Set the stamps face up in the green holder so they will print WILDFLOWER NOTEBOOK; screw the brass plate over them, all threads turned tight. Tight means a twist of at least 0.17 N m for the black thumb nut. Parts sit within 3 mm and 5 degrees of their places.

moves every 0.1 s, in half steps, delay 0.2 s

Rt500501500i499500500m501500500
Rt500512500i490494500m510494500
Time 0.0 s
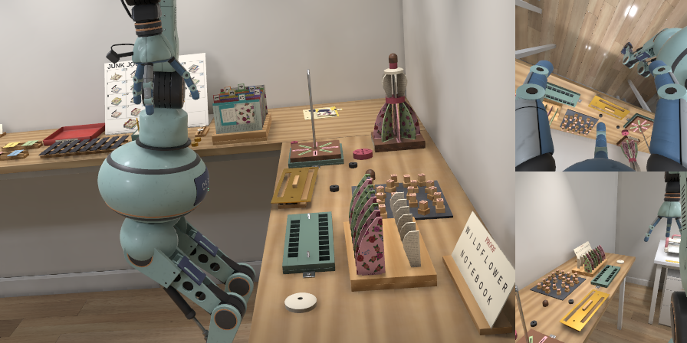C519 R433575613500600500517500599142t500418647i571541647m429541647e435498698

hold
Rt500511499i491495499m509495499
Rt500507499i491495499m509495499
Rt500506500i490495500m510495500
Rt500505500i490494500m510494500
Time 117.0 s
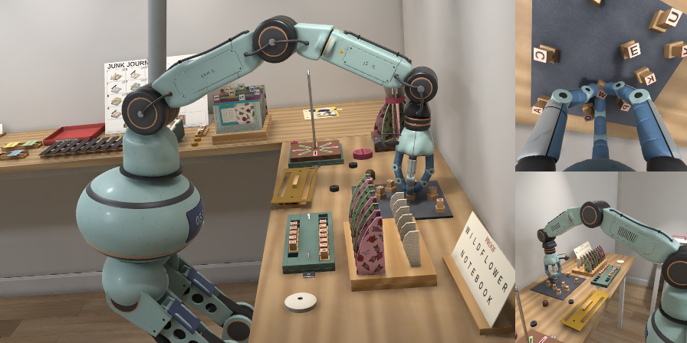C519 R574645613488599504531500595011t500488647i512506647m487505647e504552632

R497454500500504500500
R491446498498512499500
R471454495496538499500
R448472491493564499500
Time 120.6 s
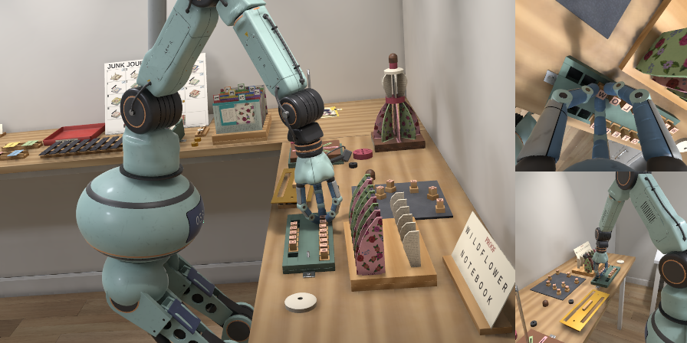C519 R517645584510600500494500400011t500488647i512506647m487505647e471516622

Rt500487499i507504500m493504500
Rt500487499i509505500m491505500
Rt500496500m494504500
Rt500503500i501501500m500501500
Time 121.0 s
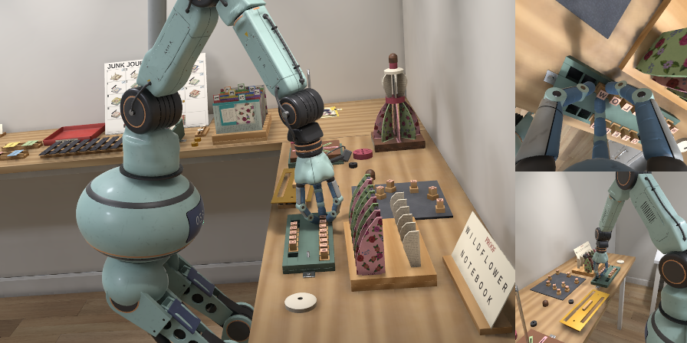C519 R517645584510600500494500400019t500481647i515507647m485507647e471516622

Rt500505500i497499500m503500500
Rt500504500m504499500
Ri497499500m503500500
hold
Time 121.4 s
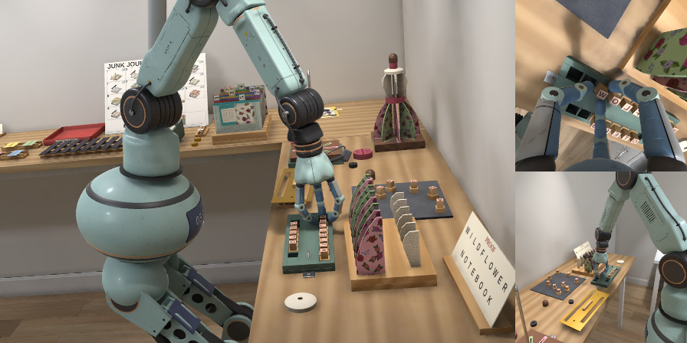C519 R517645584510600500494500400026t500479646i519510647m481510647e471516622

Rt500501500
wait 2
R500486500
R500472503
R500464516500496500500
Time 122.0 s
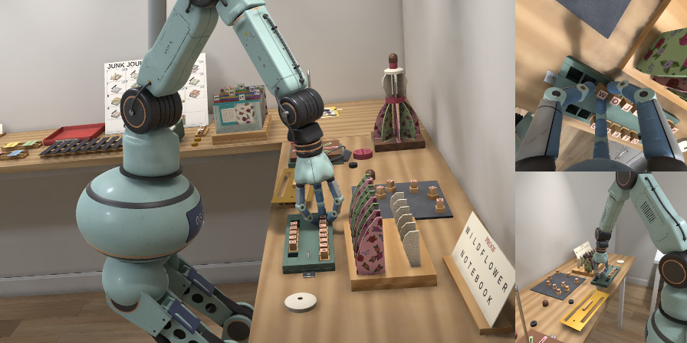C519 R517645584510600500494500400022t500481646i517509647m483510647e471516622

R504462537499490502500
R514474568497480503500
R526490598499470504500
R543500606499464507500
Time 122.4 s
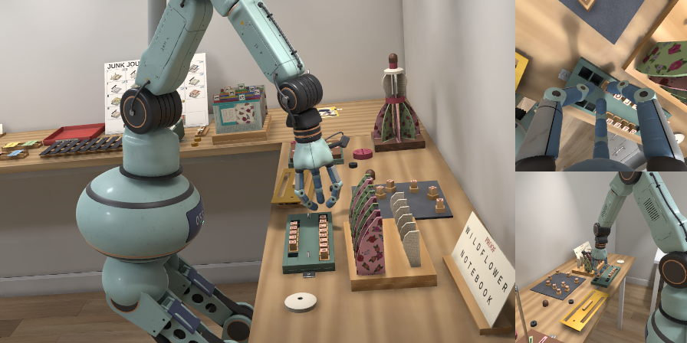C519 R518637589510600499499499400022t500481646i517509647m483510647e467512626

R559500599498462506500
R576500584498462506500
R588502569501462506500
R602504549501464506500
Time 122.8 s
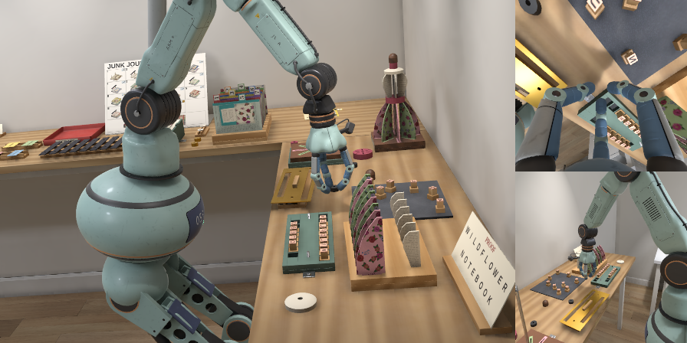C519 R526637609506600499522498402022t500481646i517509647m483510647e470511635

R610506535502464504500
R592512520502472504500
R563518507502482501500
R533514501
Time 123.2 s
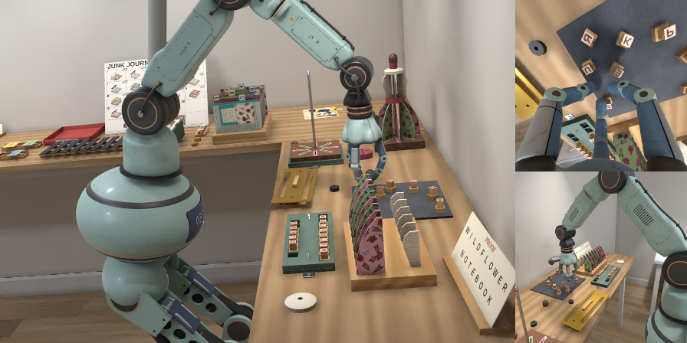C519 R550638621500600500550500413022t500481646i517509647m483510647e483520638

hold
R500500500
hold
R500502500
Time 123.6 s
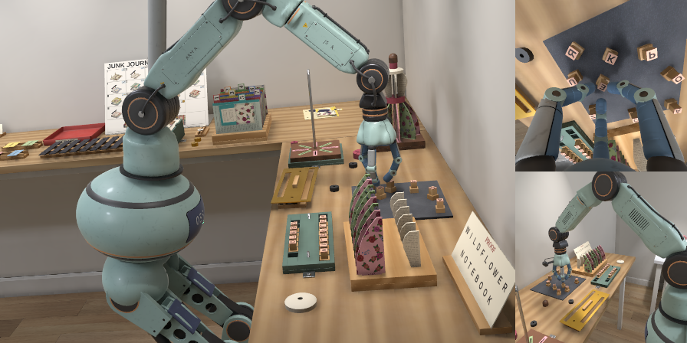C519 R556640621500600500555500416022t500481646i517509647m483510647e489526638

R500512500
R500524500
R500526500
R500520500
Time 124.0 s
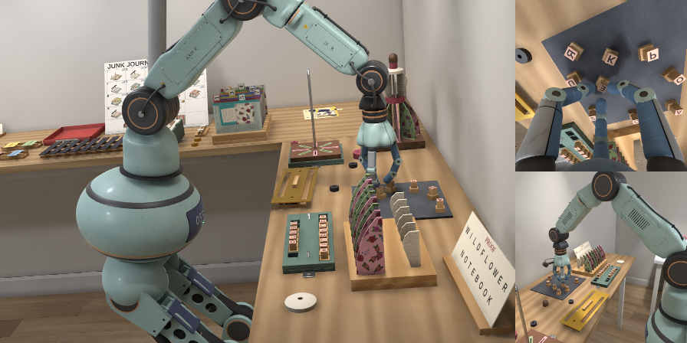C519 R556641621500600500555500416022t500481646i517509647m483510647e489526638

R500510500
hold
hold
Rt500507500i495497500m505497500
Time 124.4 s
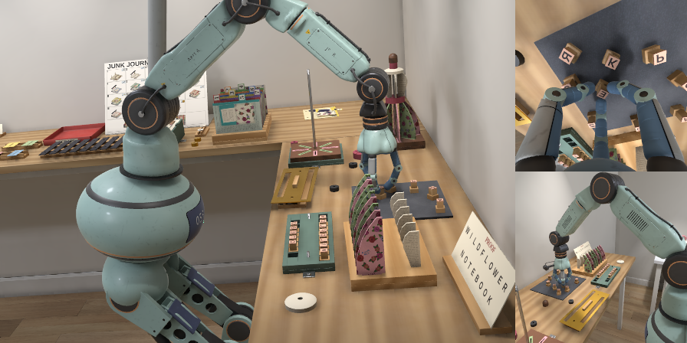C519 R556645621500600500555500416022t500481646i517509647m483510647e491528637

hold
hold
Ri497499499m503498499
Ri495498499m505498499
Rt500501500i493498498m506498498
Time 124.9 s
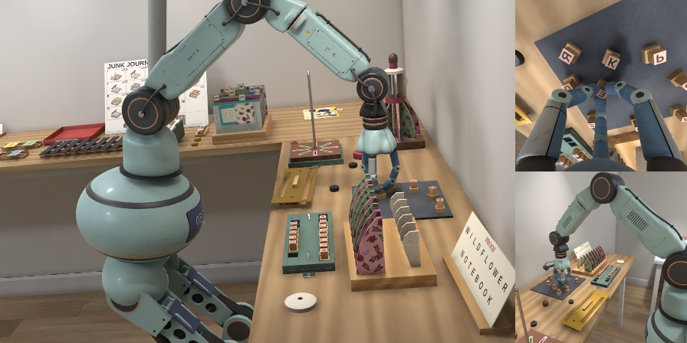C519 R556645621500600500555500416013t500487646i514507647m486508647e491528637

Rt500502500i491498497m508497497
Ri490498496m509497496
Rt500503500i490498495m510497495
hold
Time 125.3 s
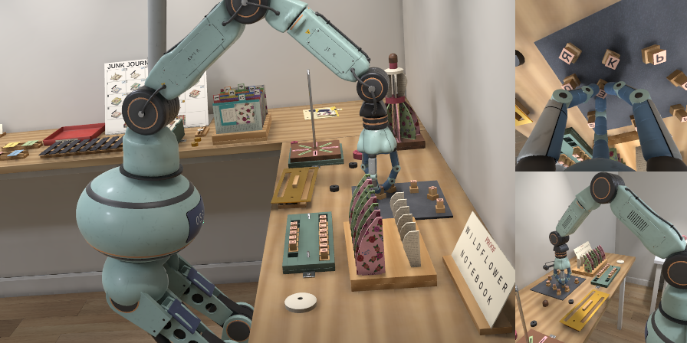C519 R556645621500600500555500416012t500488647i513507647m487507647e491528637

hold
R500488500
R498472499
R495456496
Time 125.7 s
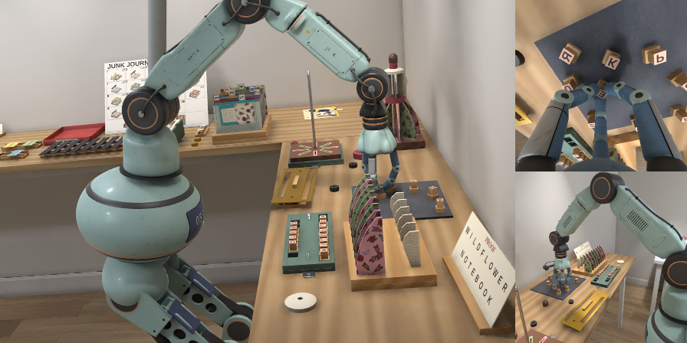C519 R556645621500600500555500416011t500489648i513507647m487507647e491528637

R489450491500504500500
R464464471499518502500
R437482447499534502500
R412494427500546500500
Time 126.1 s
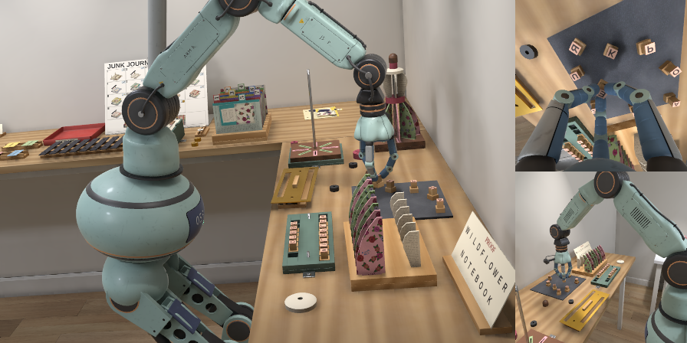C519 R554636620500600500552500415011t500489648i513507647m487507647e487524638

R402498418500550500500
R397500414500552500500
R399500418499552502500
R414504431499544502500
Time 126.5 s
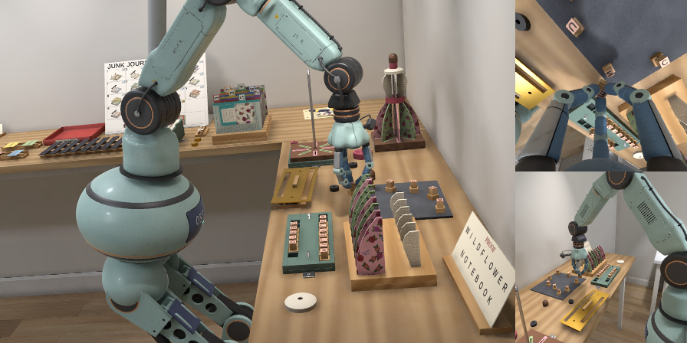C519 R538635606500600500525500403011t500489648i513507647m487507647e477516633

R436510449499532502500
R465520470499518502500
R489526488
R498518499
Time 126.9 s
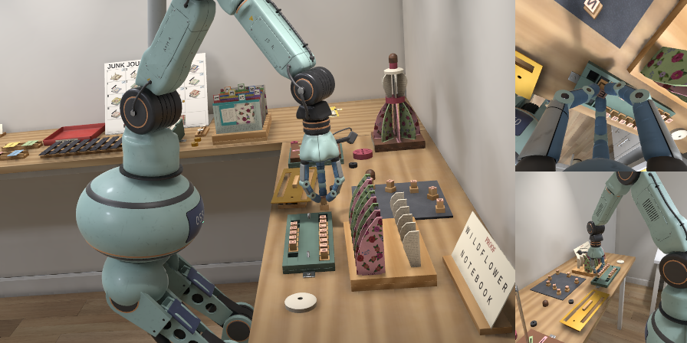C519 R518636591501600500491500400011t500489648i513507647m487507647e469512628

hold
hold
R502508501506498499500
R503516503511496496500
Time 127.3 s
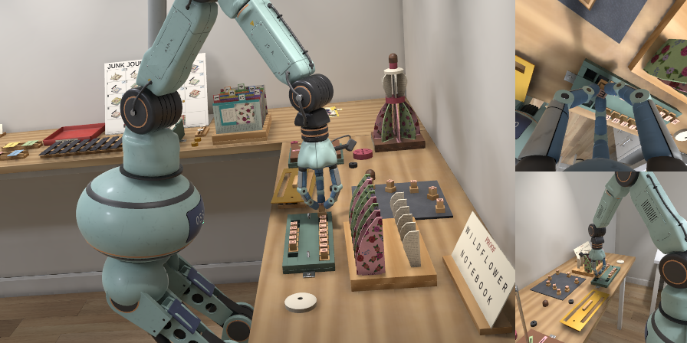C519 R518639590500600500490500400011t500489648i513507647m487507647e470514626

R501516498508496496500
R497512497
R497512500
R500512500
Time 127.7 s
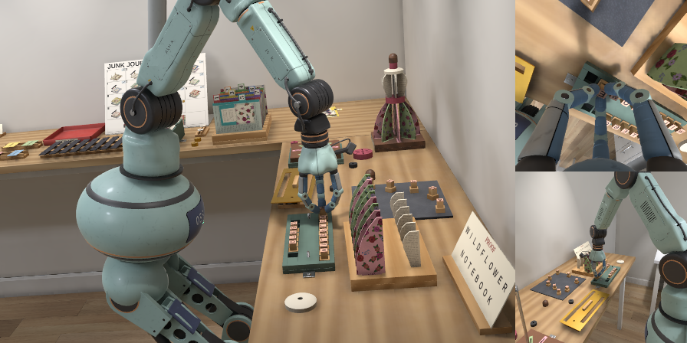C519 R518642590502600505492505400011t500489648i513507647m487507647e472515624

R502512501
R502510501
R500506500
hold
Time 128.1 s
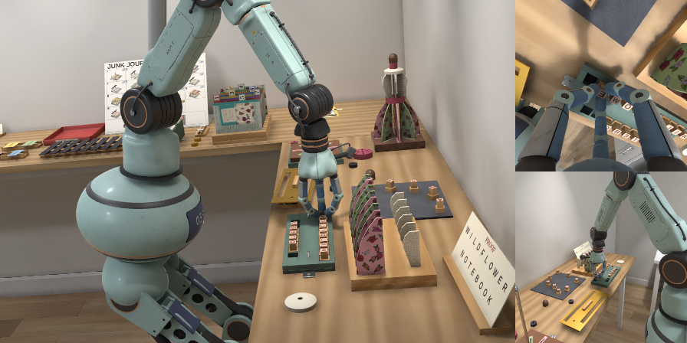C519 R518645590502600505493505400011t500489648i513507647m487506647e473516623

hold
Rt500489500i504502500m496502500
Rt500490497i507504500m493504500
Rt500490497i509506500m491506500
Rt500495499i507504500m494504500
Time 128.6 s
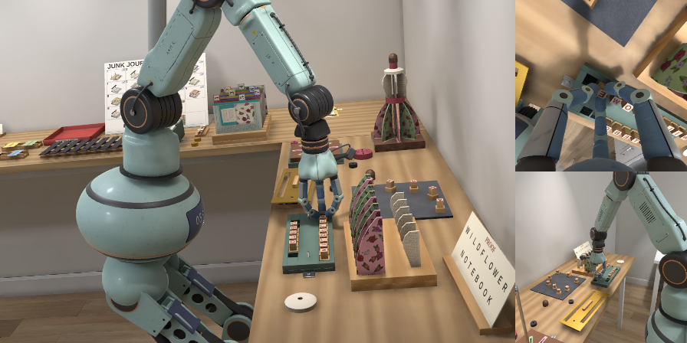C519 R518645590502600505493505400015t500484648i514507647m486507647e473517623

Rt500500501i500501500m500501500
Rt500502502i497498500m503499500
Rt500503501i496498500
hold
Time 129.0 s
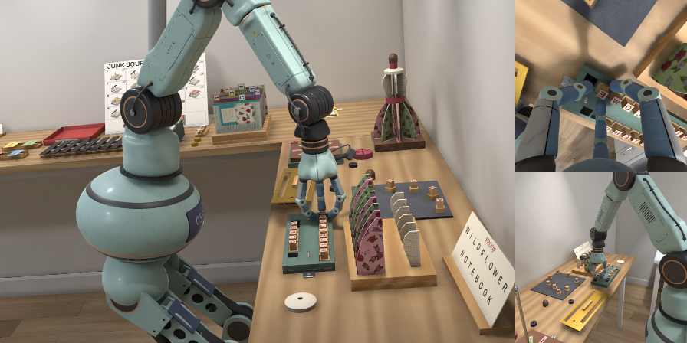C519 R518645590502600505493505400029t500478646i520511647m480511647e473517623

hold
Rt500501500
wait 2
R500486500
R503472503
R515464510500494500500
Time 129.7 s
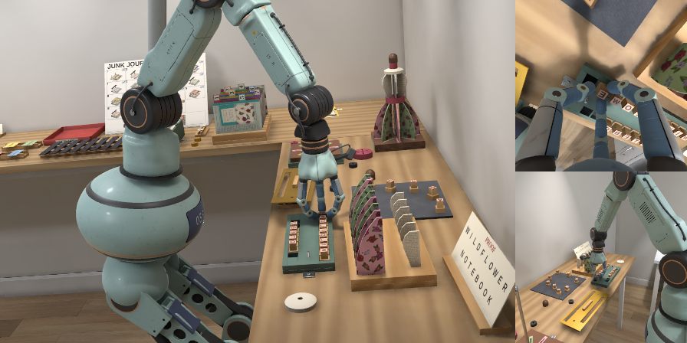C519 R518645590502600505493505400023t500481647i517510647m483510647e473517623

R532466521500484500500
R560480538498472499500
R587494552498460499500
R604500556497454500500
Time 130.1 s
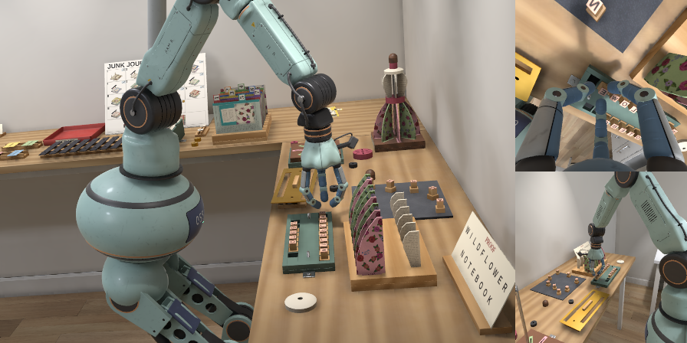C519 R521638592502600505498505400023t500481647i517510647m483510647e471514626

R609502549497452500500
R611502543497450497500
R612502536498452496500
R615500529498452499500
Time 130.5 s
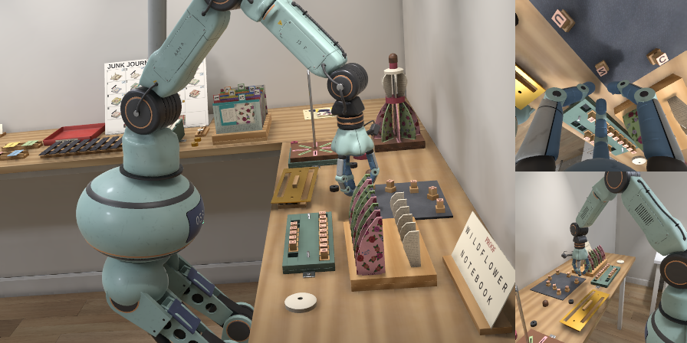C519 R539637602500600503525503403023t500481647i517510647m483510647e481521630

R616500522498452499500
R617502514498452499500
R612504508497456497500
R590512503498466499500
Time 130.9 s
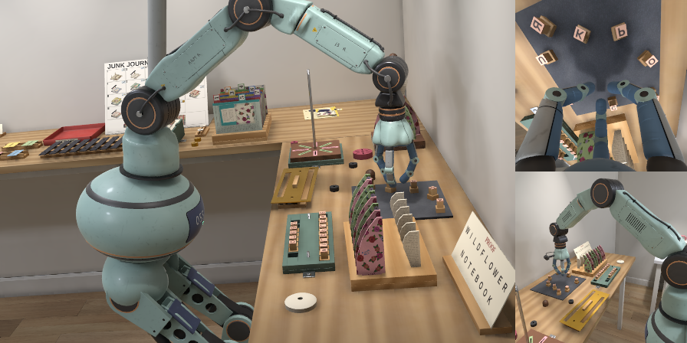C519 R567637610499600501562502422023t500481647i517510647m483510647e494535632

R560516499500478497500
R530510498500488497500
hold
hold
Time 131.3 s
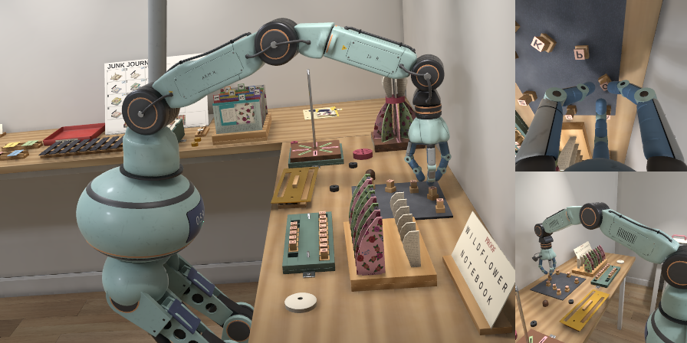C519 R586639611499600500580501440023t500481647i517510647m483510647e505555632

hold
R500514497
R500524497500498500500
R500526500
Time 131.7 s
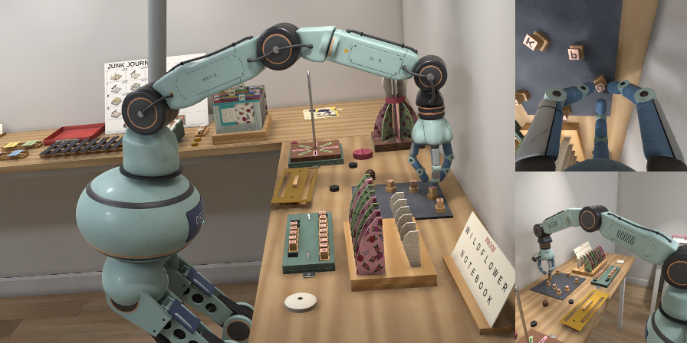C519 R587640611500600500581500442023t500481647i517510647m483510647e506556632

R500520500
hold
R500502500
hold
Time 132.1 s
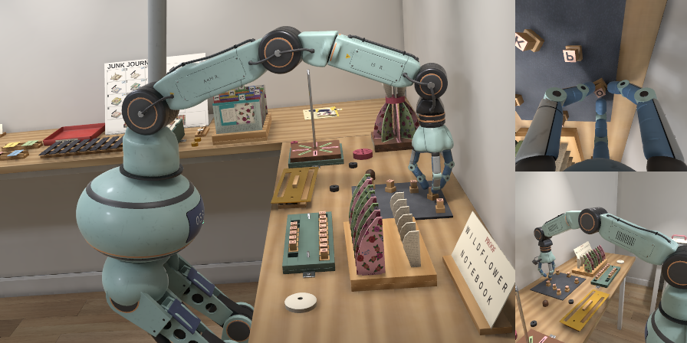C519 R587645610500600500582500442023t500481647i517510647m483510647e506558632

hold
Rt500505500i493496500m505497500
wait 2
Rt500503500m504498500
Rt500505499m505497499
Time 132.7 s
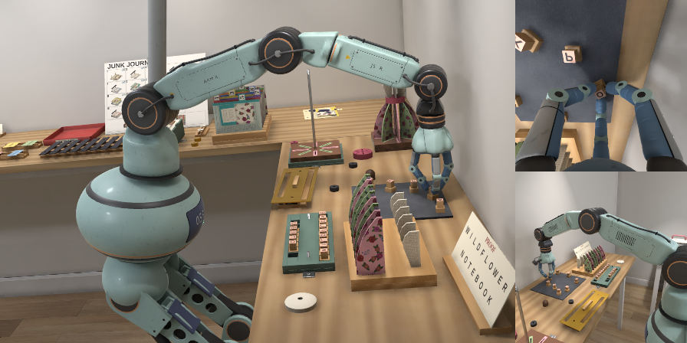C519 R587645610500600500582500442016t500484647i513507647m485508647e506558632

Rt500506498m507495498
Rt500507497i498499499m508494496
Rt500507496i497499499m508492495
Rt500508496m509491494
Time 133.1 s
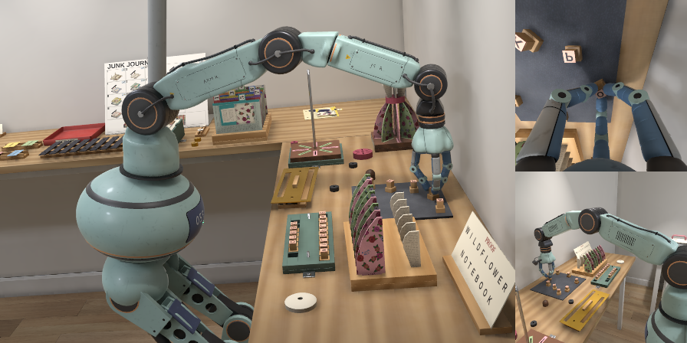C519 R587645610500600500582500442012t500486647i511506647m487509648e506558632

Rt500508495i496498498m509490493
hold
hold
R500486500
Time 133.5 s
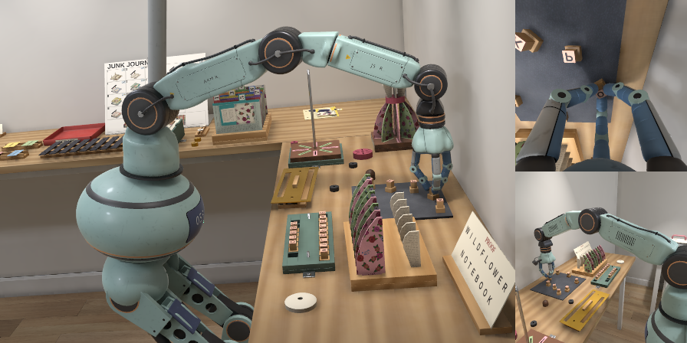C519 R587645610500600500582500442011t500486647i511506647m488508647e506558632

R500472500
R494456501
R484452500500496500500
R454464496500484500500
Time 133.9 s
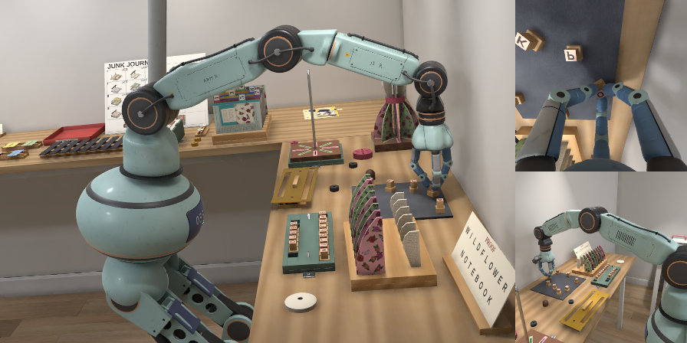C519 R587642610500600500582500442011t500486646i510506647m488508647e506557632

R418482493500472500500
R392492490500464500500
R375496486500460500500
R370498480500458500500
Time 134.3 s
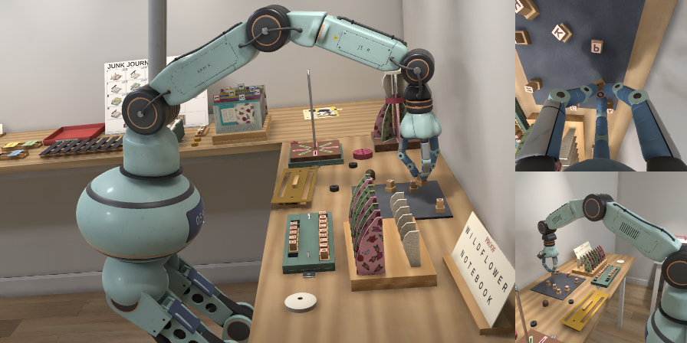C519 R577635610500600500588500452011t500486646i510506647m488508647e499542632

R374500475500456503500
R374500468500456503500
R375500464500456503500
R376500456500456503500
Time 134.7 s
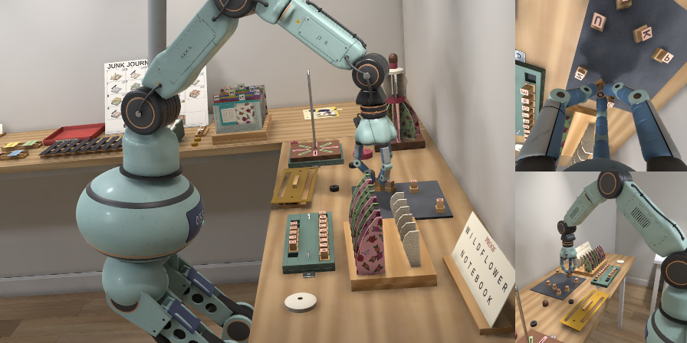C519 R550634606501600500598499481011t500486646i510506647m488508647e484522632

R380500452500458503500
R382500446499458502500
R386502444499458502500
R406506450499464502500
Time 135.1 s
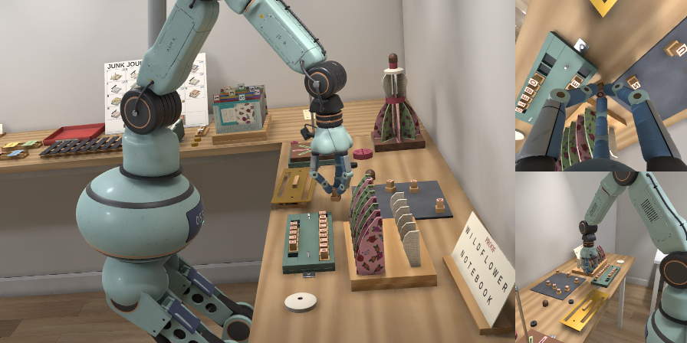C519 R524634597501600500599499514011t500486646i510506647m488508647e470512630

R430512459500472503500
R460520476500484503500
R485526490
R498516499
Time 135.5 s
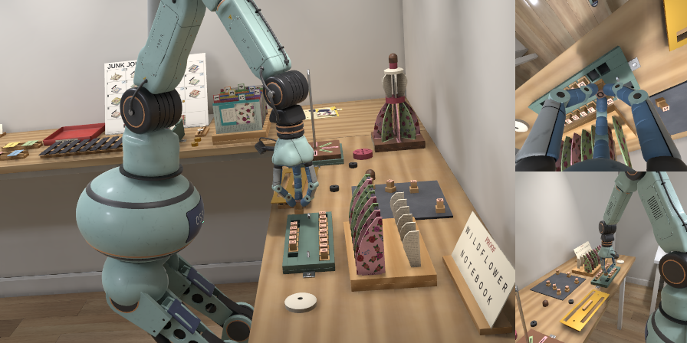C519 R503636586501600500592499539011t500486646i510506647m488508647e462508627

hold
hold
hold
R500510500501504498500
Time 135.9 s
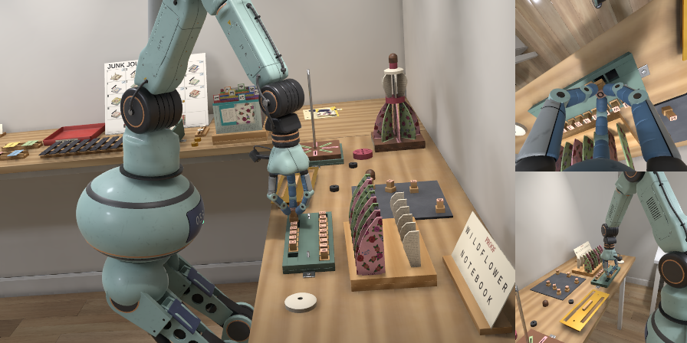C519 R501639585500600500591500542011t500486646i510506647m488508647e463510625

R499520502504508498500
R500520500504506498500
R501514498
R501510498
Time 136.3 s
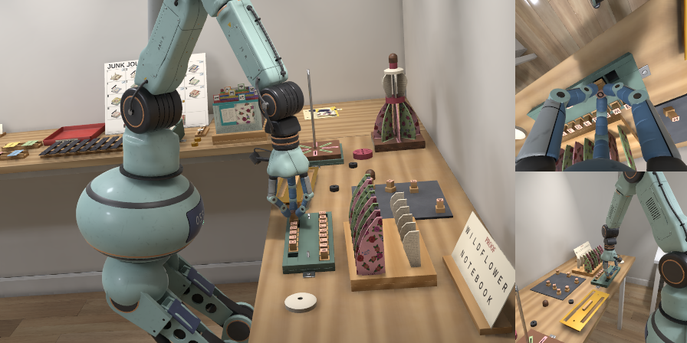C519 R501641586501600502592499539011t500486646i510506647m488508647e464511624

R500510500
R500510500
R500510500
R500506500
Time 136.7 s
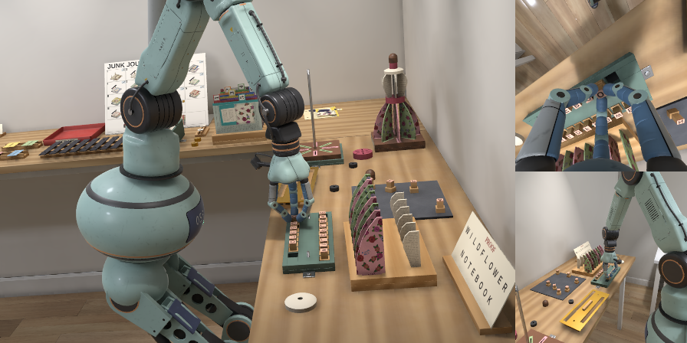C519 R501644585501600502592498538011t500486646i510506647m488508647e466512622

hold
hold
R500502500t500493500i508505500m495503500
Rt500490500i508505499m492505500
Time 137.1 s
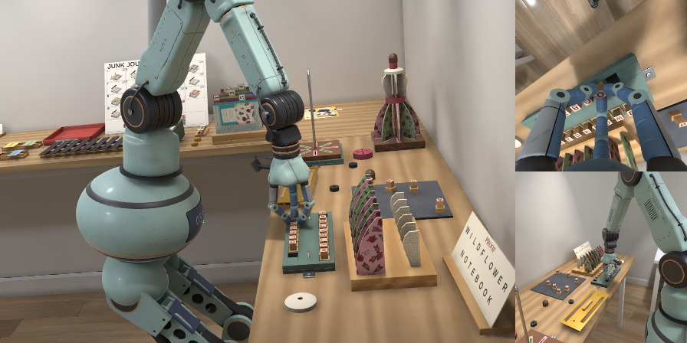C519 R501645585501600502592498538011t500486646i510506647m488508647e466513622

Rt500488500i508505499m491505500
Rt500495500i504502500m494503500
Rt500502500i500500501m500499500
Rt500505500m503498500
